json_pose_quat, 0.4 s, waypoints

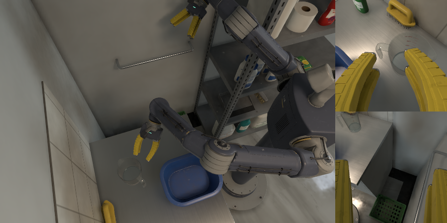R 599 -405 445, 59 58 -56, 65 -75 -9, 110. L 750 203 240, 30 70 -65, 94 -34 6, 41. Camera 629 563 1297, 1 -50 -87, -100 -5 1
{"right": {"position": [0.599, -0.405, 0.445], "rotation": [0.200, -0.836, -0.288, -0.423], "gripper": 0.110}, "left": {"position": [0.750, 0.203, 0.240], "rotation": [0.217, -0.736, -0.532, -0.359], "gripper": 0.041}}

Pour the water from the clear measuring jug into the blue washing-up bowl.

{"right": {"position": [0.599, -0.406, 0.445], "rotation": [0.201, -0.836, -0.288, -0.423]}, "left": {"position": [0.764, 0.218, 0.226], "rotation": [0.259, -0.647, -0.641, -0.321], "gripper": 0.040}}
